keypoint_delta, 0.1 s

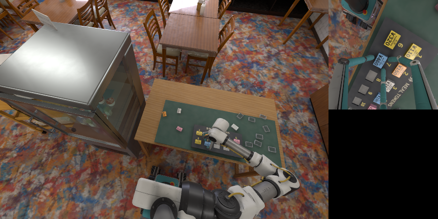R 330 1077 307, 0 100 -4, 25 4 97, 45, tips 0 -39 199, 21 12 199, -21 13 199. Base. Camera 1127, 0 88 48, 100 1 0

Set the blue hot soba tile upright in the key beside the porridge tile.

R499499500500499495502500504t500500500i504502500m500500500 B500500500
